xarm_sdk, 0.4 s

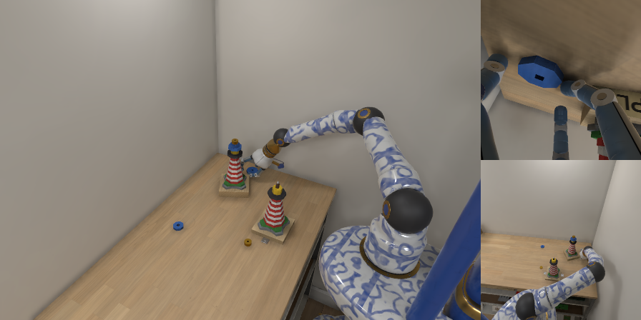R 698 -161 19, 53 13 -84, -15 99 5, 61, tips 0 -74 147, 7 4 147, -29 17 147. Base. Camera -1 739 843, 53 -64 -56, -76 -65 2
arm.set_servo_cartesian([698.1, -161.1, 19.4, 176.4, 32.8, -173.1])
arm.set_gripper_position(366)
arm.move_thumb(0.0, -74.4, 147.0)
arm.move_index(6.8, 4.1, 146.7)
arm.move_middle(-29.1, 16.6, 146.6)
base.move(0.0, 0.0, 0.0)

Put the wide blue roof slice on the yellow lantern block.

arm.set_servo_cartesian([698.0, -161.3, 19.3, 176.6, 32.9, -173.1])
arm.set_gripper_position(325)
arm.move_thumb(0.0, -63.4, 149.0)
arm.move_index(6.5, 4.4, 146.2)
